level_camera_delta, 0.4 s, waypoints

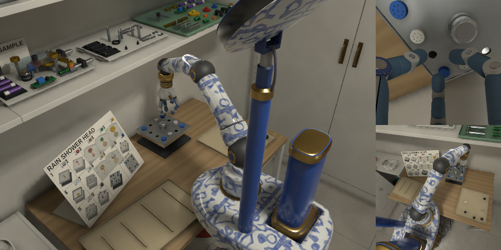R -119 959 1439, -1 100 0, -98 -1 18, 31, tips 0 -24 147, 20 12 147, -21 12 147. Base. Camera 1118, -1 59 81, 100 2 0

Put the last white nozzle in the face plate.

R653538453499511499501t500500500i500500501m500500501 B500500500
